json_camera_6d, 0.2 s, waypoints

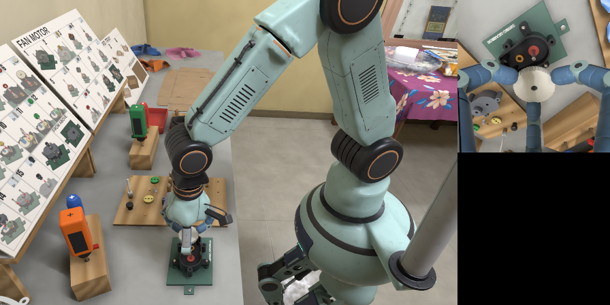R -93 195 659, -8 80 60, -84 27 -47, 40, tips 0 -28 132, 25 15 132, -25 14 132. Base. Camera 671, 8 -80 -60
{"arm": {"position": [-0.093, 0.195, 0.659], "rotation": [0.530, 0.544, -0.650, -0.844, 0.266, -0.466], "gripper": 0.040, "thumb": [0.000, -0.028, 0.132], "index": [0.025, 0.015, 0.132], "middle": [-0.025, 0.014, 0.132]}, "base": [0.000, 0.000, 0.000]}

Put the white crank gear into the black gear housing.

{"arm": {"position": [-0.091, 0.200, 0.657], "rotation": [0.533, 0.537, -0.653, -0.843, 0.269, -0.467], "gripper": 0.026, "thumb": [0.000, -0.024, 0.130], "index": [0.020, 0.012, 0.130], "middle": [-0.020, 0.011, 0.130]}, "base": [0.001, 0.000, 0.000]}
